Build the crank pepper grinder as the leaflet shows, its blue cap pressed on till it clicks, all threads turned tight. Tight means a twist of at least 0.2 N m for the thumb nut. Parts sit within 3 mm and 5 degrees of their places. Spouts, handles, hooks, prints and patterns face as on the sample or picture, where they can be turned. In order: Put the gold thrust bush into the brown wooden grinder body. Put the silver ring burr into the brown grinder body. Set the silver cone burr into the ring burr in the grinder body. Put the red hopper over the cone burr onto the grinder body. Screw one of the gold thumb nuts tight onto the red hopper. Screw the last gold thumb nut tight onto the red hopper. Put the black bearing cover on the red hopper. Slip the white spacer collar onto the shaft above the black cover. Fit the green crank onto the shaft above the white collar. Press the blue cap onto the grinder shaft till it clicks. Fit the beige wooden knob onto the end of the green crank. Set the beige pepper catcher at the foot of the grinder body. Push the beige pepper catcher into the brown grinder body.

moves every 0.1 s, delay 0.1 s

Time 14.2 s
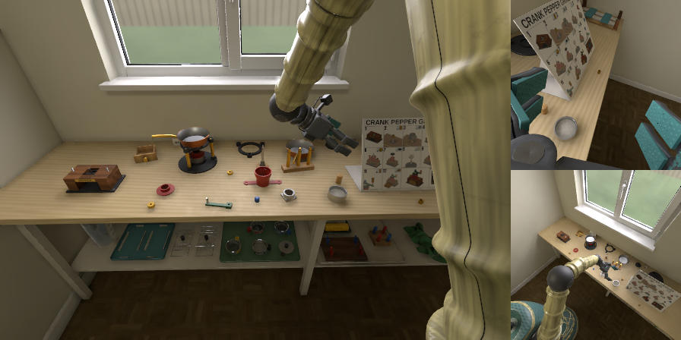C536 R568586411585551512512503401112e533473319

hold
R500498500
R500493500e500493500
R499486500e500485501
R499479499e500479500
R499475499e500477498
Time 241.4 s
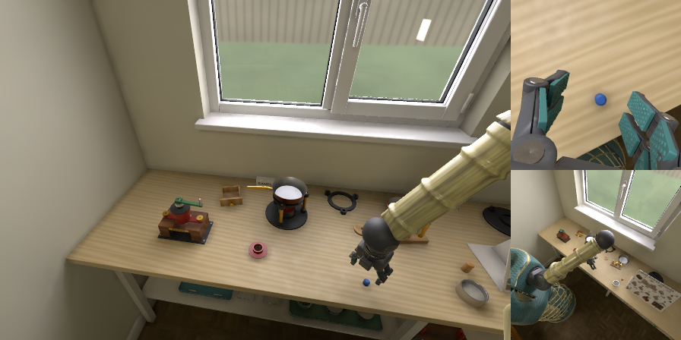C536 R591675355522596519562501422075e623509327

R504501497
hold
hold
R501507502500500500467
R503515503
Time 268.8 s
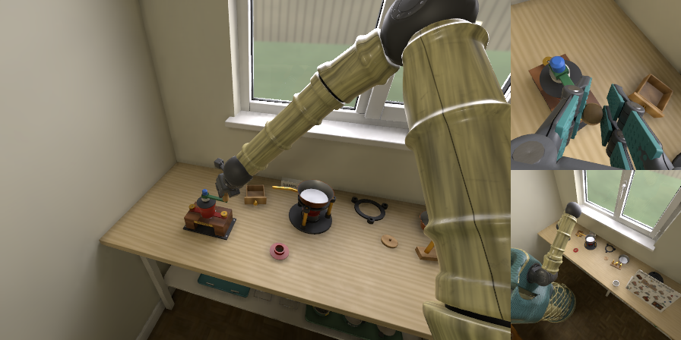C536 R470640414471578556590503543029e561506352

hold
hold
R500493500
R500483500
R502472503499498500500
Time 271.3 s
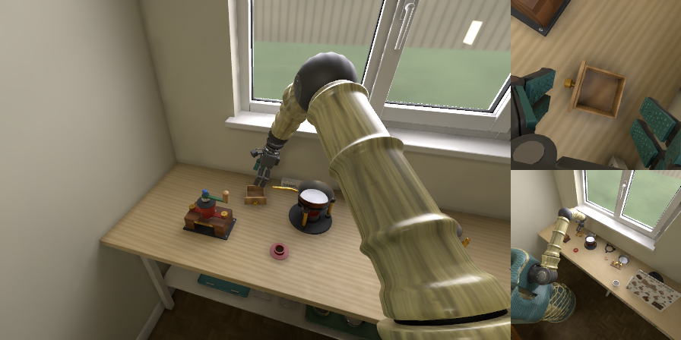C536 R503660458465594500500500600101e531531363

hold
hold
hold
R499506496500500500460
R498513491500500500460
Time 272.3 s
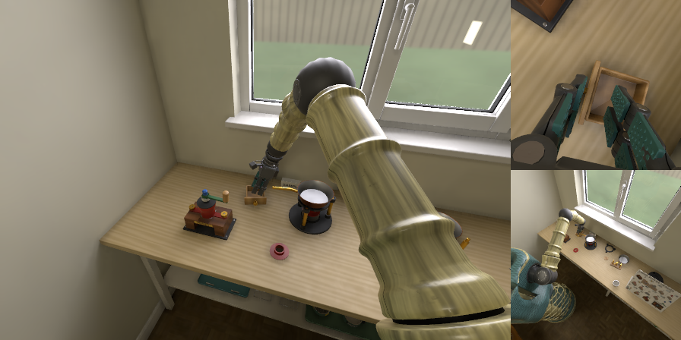C536 R502672451466594500500500600035e531534365

R499524498
R500517500
R500512500
R500506500
hold
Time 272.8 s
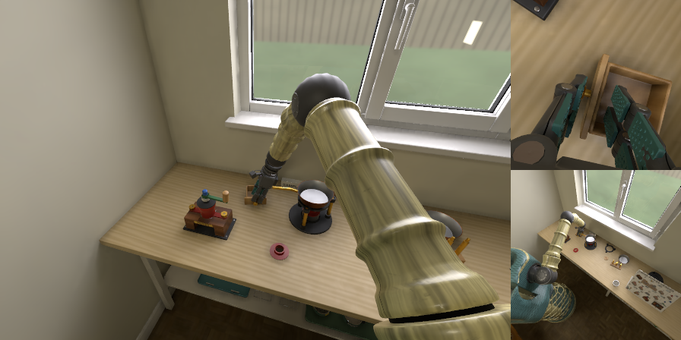C536 R501682450466594500500500600035e531541367

hold
R500499499500500500473
hold
hold
hold
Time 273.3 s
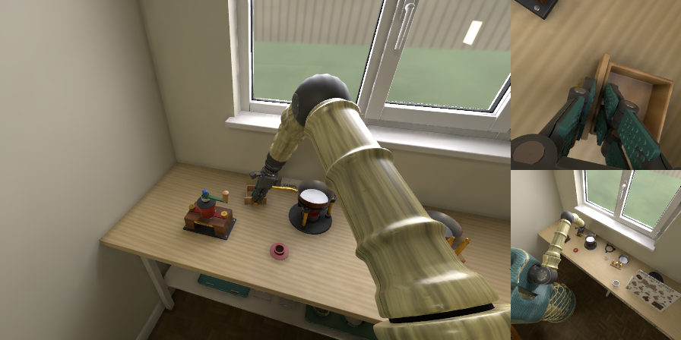C536 R502682450466594500500500600013e531542367

hold
hold
R500489500
R499477501
R496463503500501500500
R493456500500502500500
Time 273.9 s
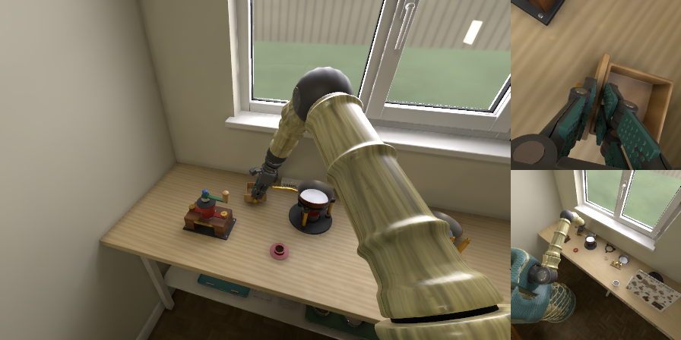C536 R501676450466594500500500600013e531538366

R489456485500503500500
R486464465500504499500
R487475449500504499500
R490485441499504500500
R493493439499504501500
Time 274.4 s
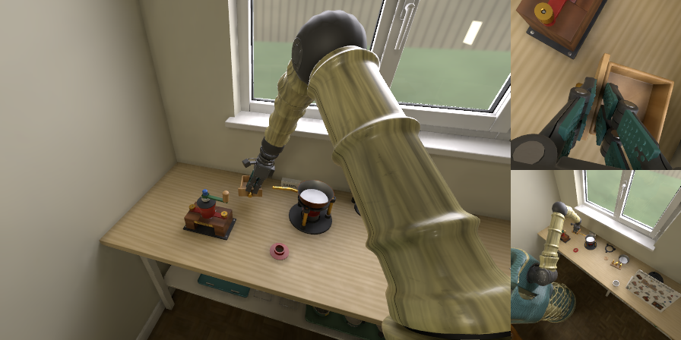C536 R496658435466594504507499600013e528516356

R495497439499504500500
R495499438499505500500
R493500437499505500500
R491501437499505500500
R489503439499504500500
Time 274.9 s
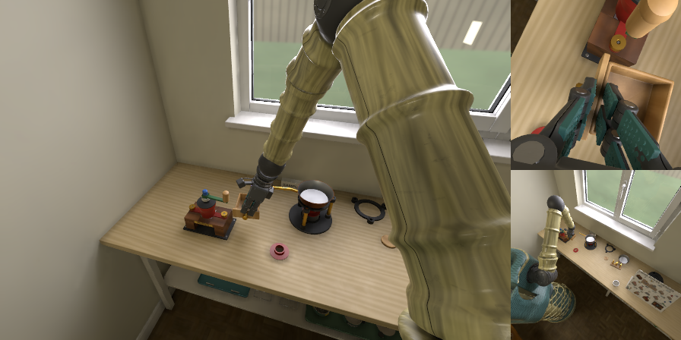C536 R492657402466594506516499599013e532498345

R484506441499503500500
R479509442499503500500
R471512448499503500500
R463516457
R453520473500501501500
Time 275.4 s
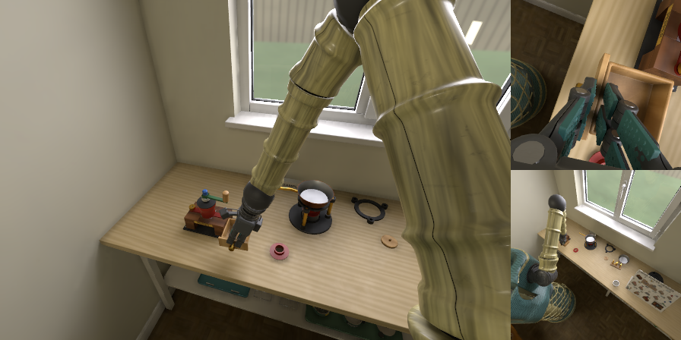C536 R480661372467594508523500597013e537495343

R447523490500501501500
R446524507500502501500
R447523518500503501500
R454519524
R462515525501502500500
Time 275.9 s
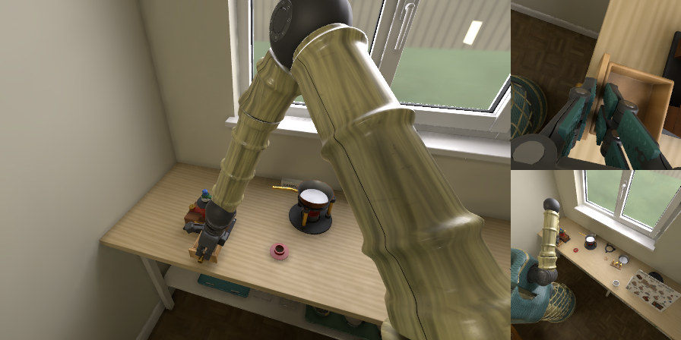C536 R453674372467594508526501597013e517508348

R472511522
R481507517
R491503510500501501500
hold
hold
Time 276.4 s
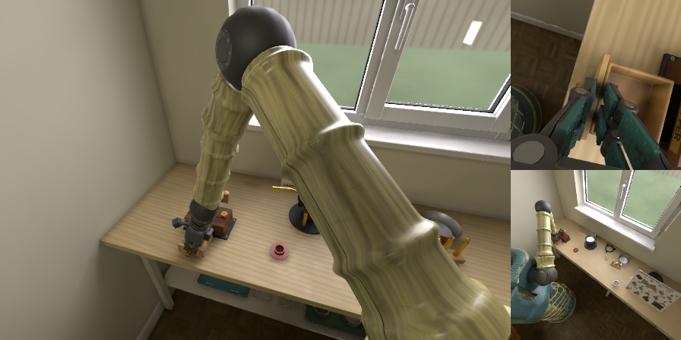C536 R442678380467594509528500596013e498514344

R500499500
hold
R501500501501498500500
R503500503501496500500
R504501503500495500500
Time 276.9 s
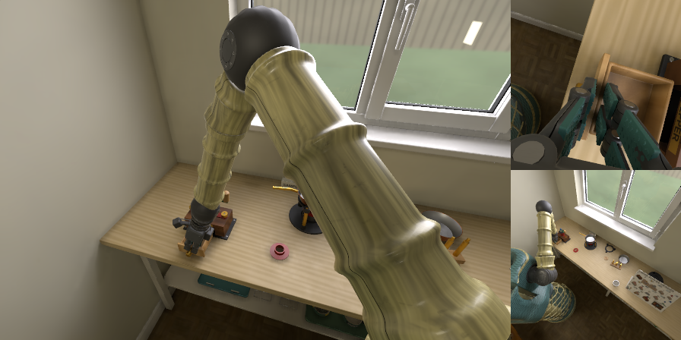C536 R442678381467594509526500597013e500514345

R503502503500496500500
R501502502
R501502503
R501502502
R500503501
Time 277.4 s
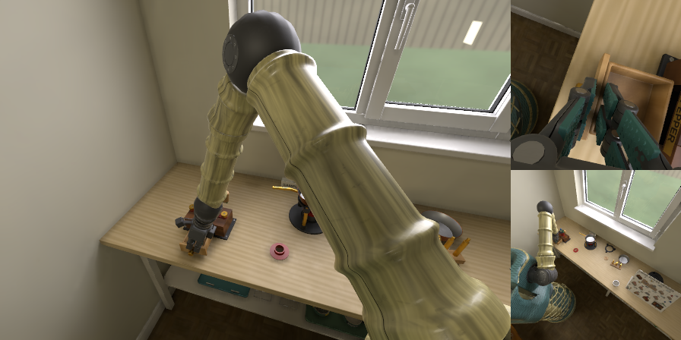C536 R443680382466594508522500598013e500516346

R500502502
R500501503
R501500503500499500500
R501500503
R502499502500500500500
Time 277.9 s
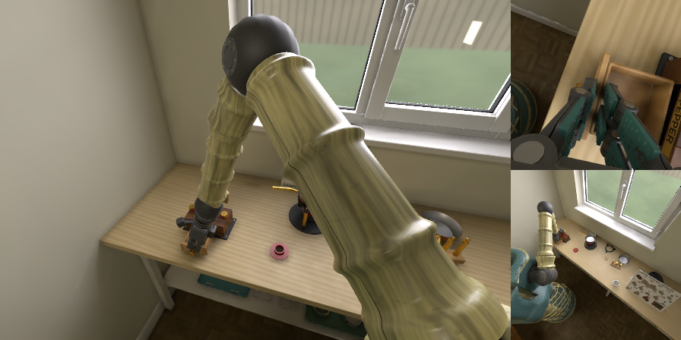C536 R443680384466594508521500598013e500517347

R503499500
R503499499
R502499500
R501500502500501500500
R500500504500502500500
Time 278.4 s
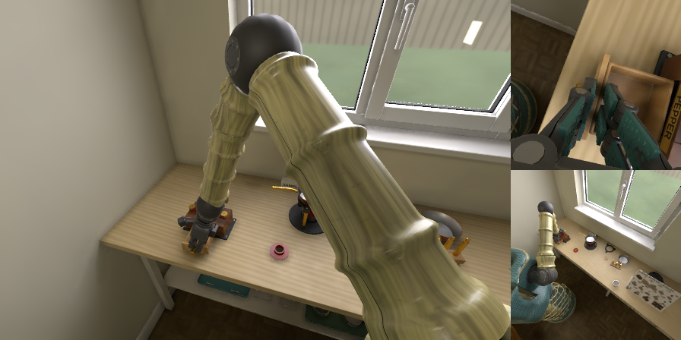C536 R444680384466594508521500598013e501516347

R500499504500503500500
R499499505500503500500
R499499506500503500500
R499499505500503500500
R499499505501503500500
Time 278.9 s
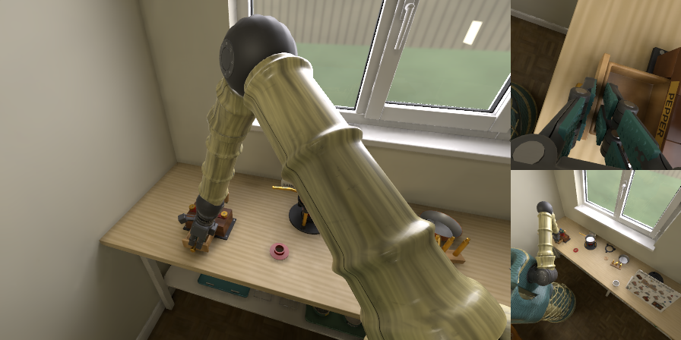C536 R444680387467594509526500597013e499517346

R499499505
R500499505
R501500505
R502500506
R502499506
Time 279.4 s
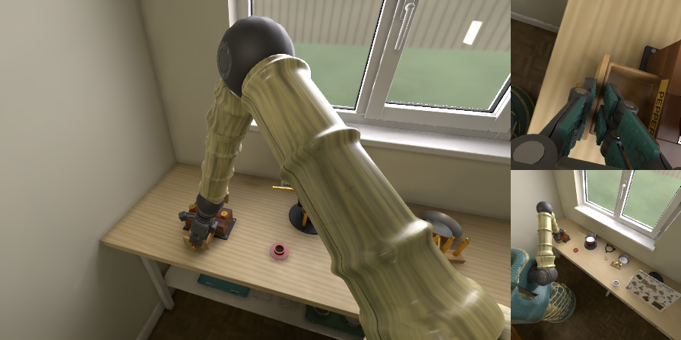C536 R444680390467594510528499596013e498517346

R502499505
R502500505
R501500505
R501500505
R501499505
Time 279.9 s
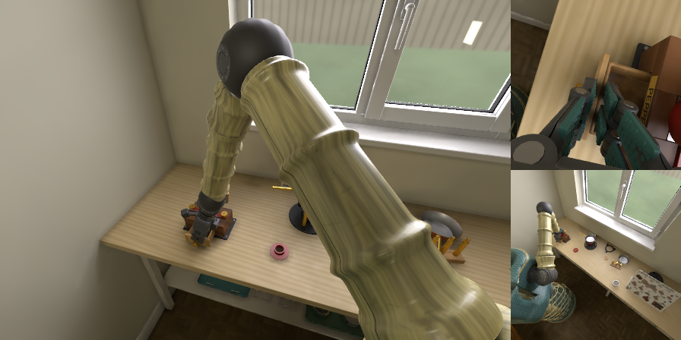C536 R445680393467594510528499596013e498518346

R502499505
R502499505
R501500505
R501500505
R501500503
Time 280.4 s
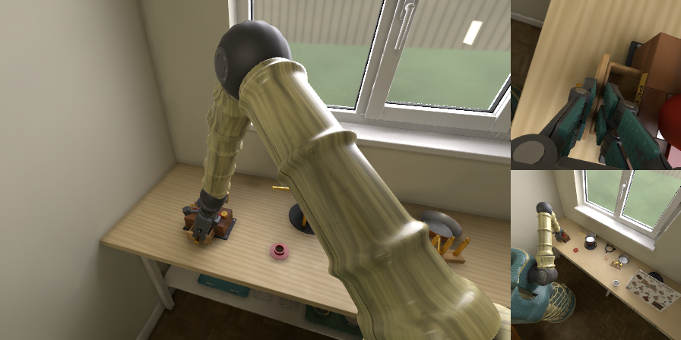C536 R446680396467594510528499596013e497518346

hold
hold
hold
R500499500500500500511
hold
hold
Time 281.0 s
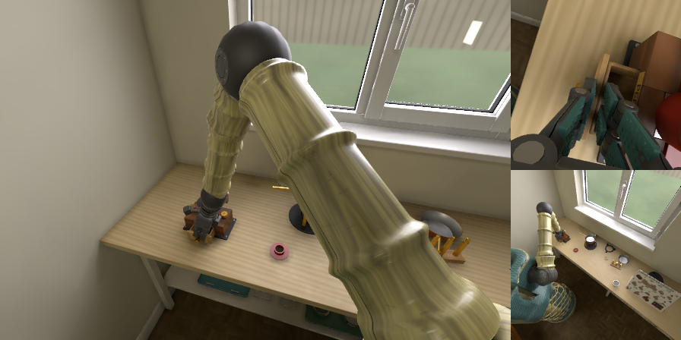C536 R446680396467594510528499596017e497519346

hold
R500496499
R500488499
R500486499e498489492
R500491500e506495500
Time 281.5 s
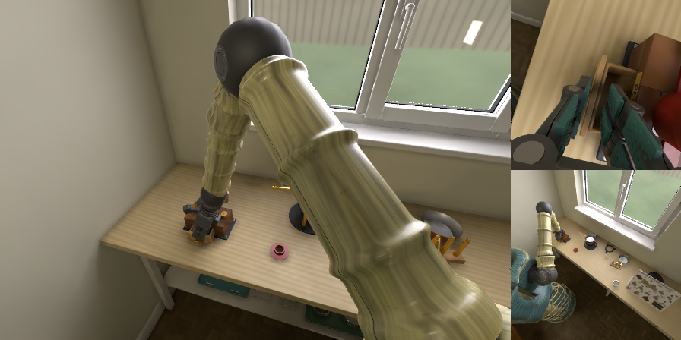C536 R446678396467594510528499596024e497517345

Re514500507
Re516502509
Re515502509
R499499499e514502508
Re513502507
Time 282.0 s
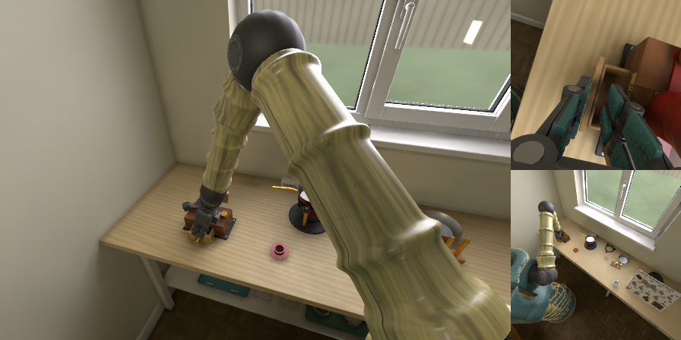C536 R446676396467594510528499596024e503516347

Re512503507
Re512503507
Re511503506
Re510503505
Re510503505
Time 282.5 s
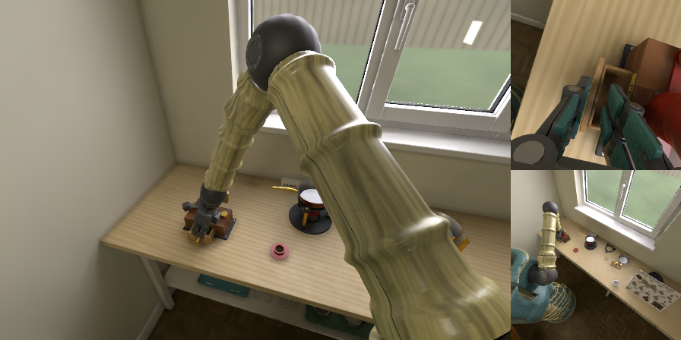C536 R446676396467594510528499596024e509517351

Re510502505
R498498498501500498476e498498499
R492494491503501495500e470488481
R486491485506502492500e445482464
R485494484507502490500
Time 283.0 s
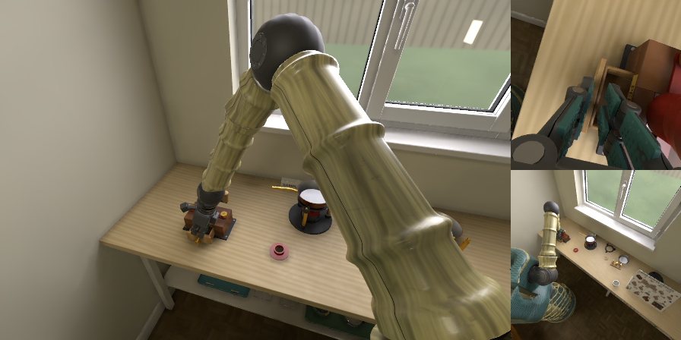C536 R444675394470595512528497596008e507515349

R491497491505501493500
R498500498
hold
hold
hold
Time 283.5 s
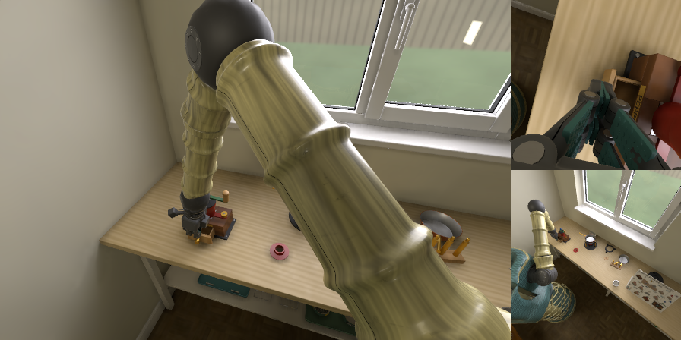C536 R441673391479596519529488595000e489511337

hold
hold
hold
R501500500
hold
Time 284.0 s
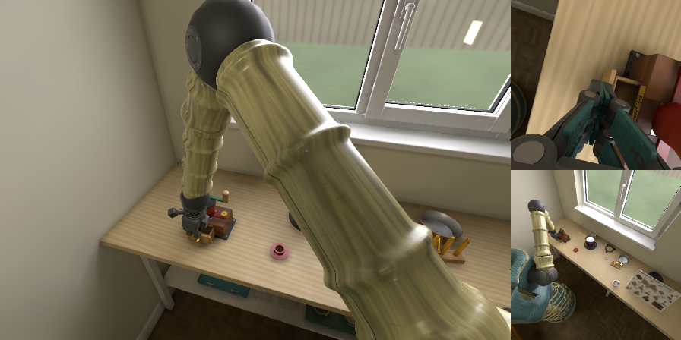C536 R441673391479596519529488595000e490511337

hold
hold
R498499494502499503500
R496499487505498506500
R496503484507498508500
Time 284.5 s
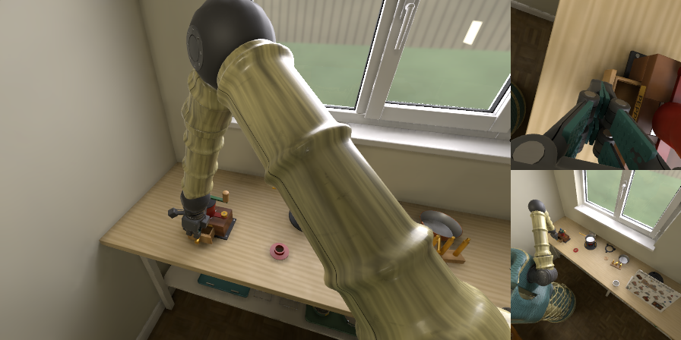C536 R441673390477595520529487595000e491511337

R495509485508497509500
R497516492509497510500
R499520498508497510500e517523524
R500518501507498509500e515523522
R500513501506498507500e512519517
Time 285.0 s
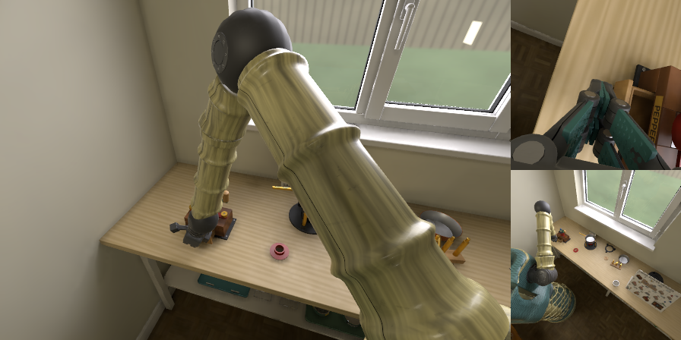C536 R439679385461586532527478594000e498516345

R500507500e508511510
Re503504504
hold
hold
hold
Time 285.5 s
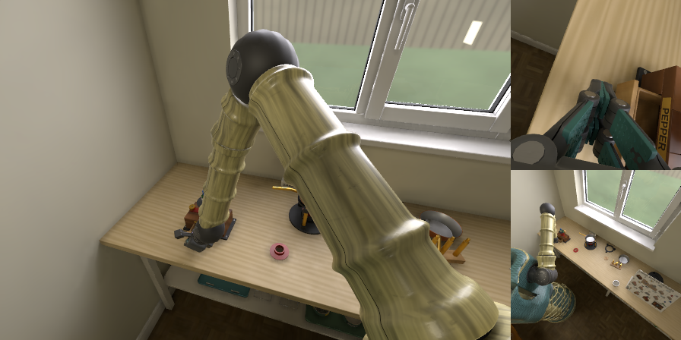C536 R439683385455582536527474593000e501522350

R500500502
R501500504
R502500505
R502499506
R501499506
R501500506
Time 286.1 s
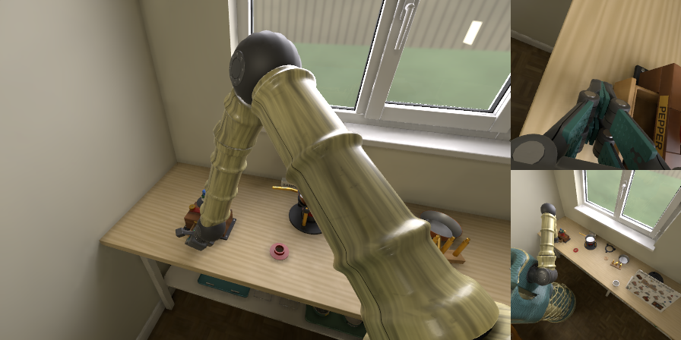C536 R440683387456582536527474593000e502522351

R501500505
R502500505
R502500505
R501500505
R501500505
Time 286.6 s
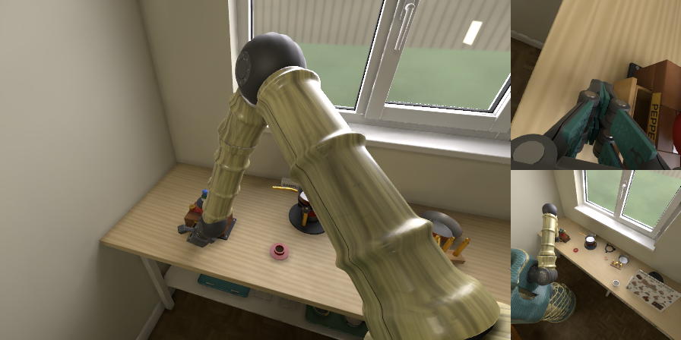C536 R441683390456582536527474593000e504523352

R501500506
R502500506
R502500506
R502500505
R501500505
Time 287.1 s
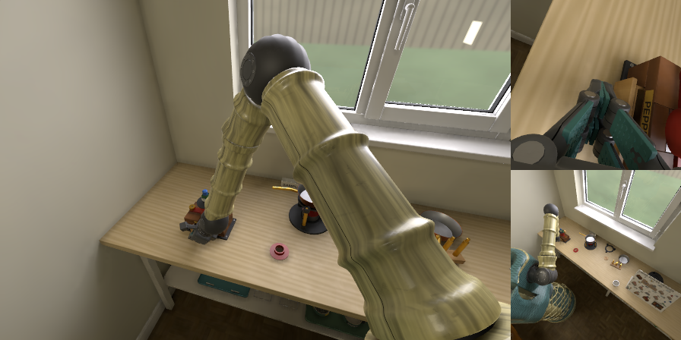C536 R441683393456582536527474593000e506524353

R501500505
R501500505
R502500505
R502499505
R501499506
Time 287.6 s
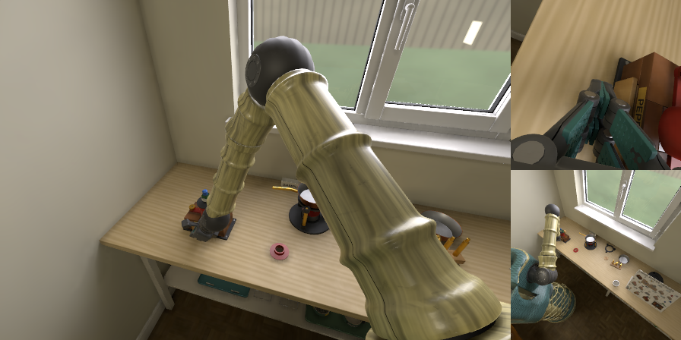C536 R442683396456582536527475593000e508524354

R502499508
R500500500
hold
hold
R500499501
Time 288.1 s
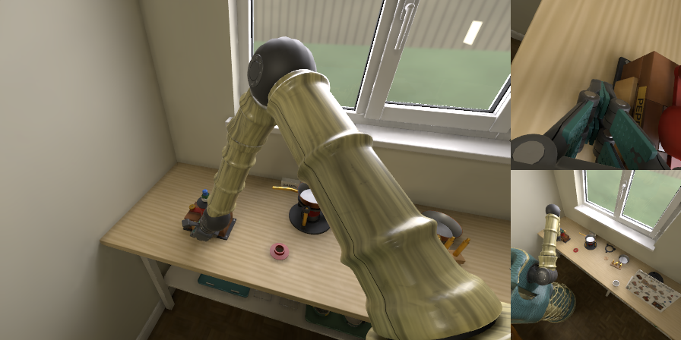C536 R442683396456582535527475593000e509525355

hold
hold
R500495493
R500491484501500500540
R504484478500500500540
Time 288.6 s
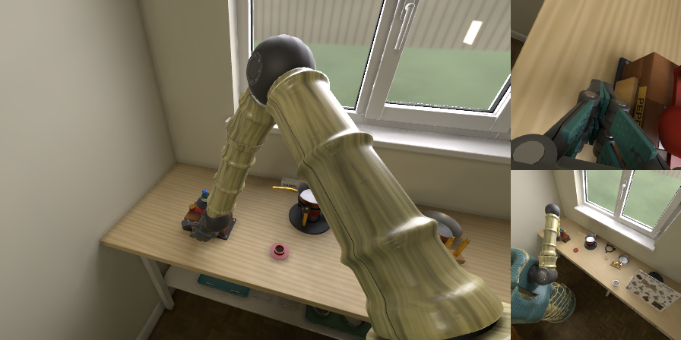C536 R442682394455582536527474593000e509524354

R510478477500500500540
R517472481500500500540
R521469485500500500540e516467486
R522467487500500500534
R522467487
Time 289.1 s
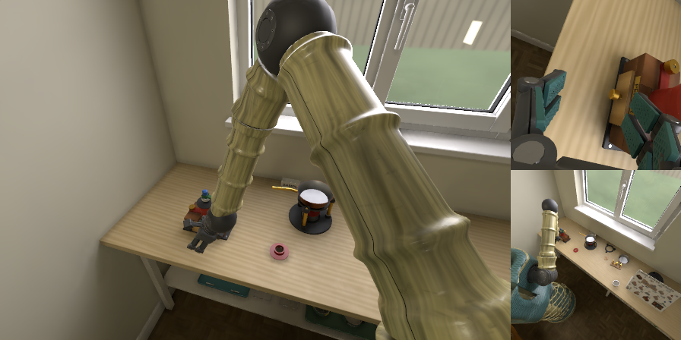C536 R450668384455582536527474593091e512510348

R520470489
R518473490
R515479492
R510485494
R505493497
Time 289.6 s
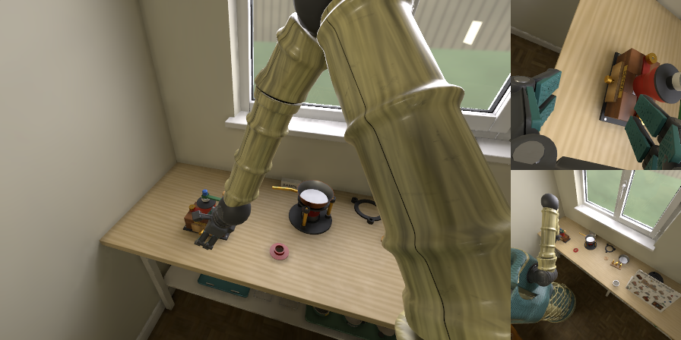C536 R460654378455582536527474593090e524495341

R501498500
hold
hold
hold
hold
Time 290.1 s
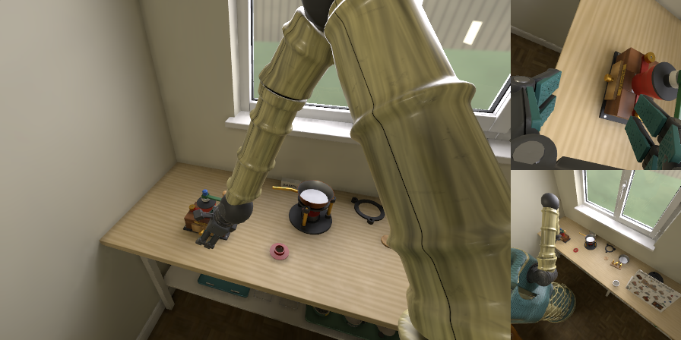C536 R460653378455582536527474593091e526494340

hold
R499499499
hold
hold
R500500500
hold
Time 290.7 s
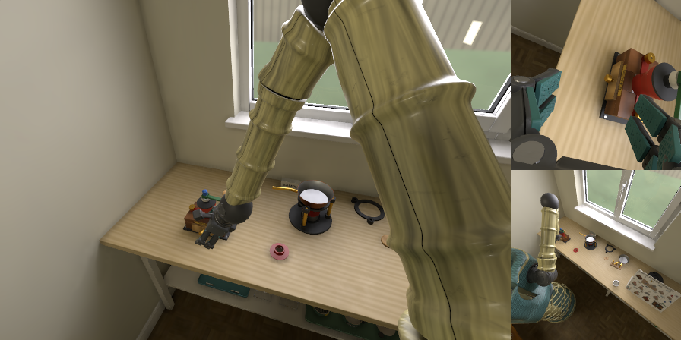C536 R460653378455582536527474593090e526493339

hold
hold
hold
hold
hold
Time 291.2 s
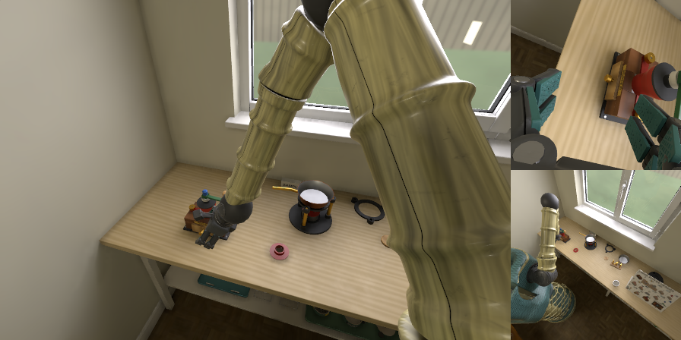C536 R460653378455582536527474593091e526493339

hold
hold
hold
hold
hold
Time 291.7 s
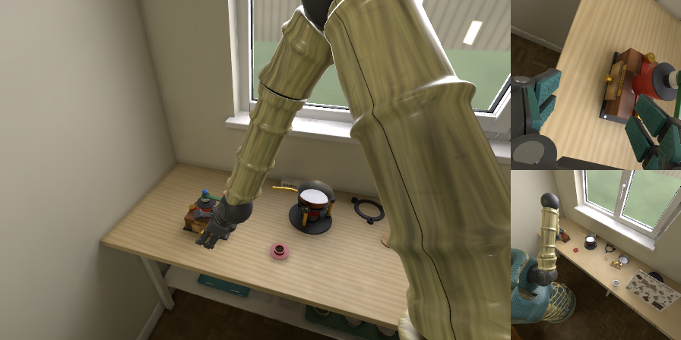C536 R460653378455582536527474593090e526493339

done
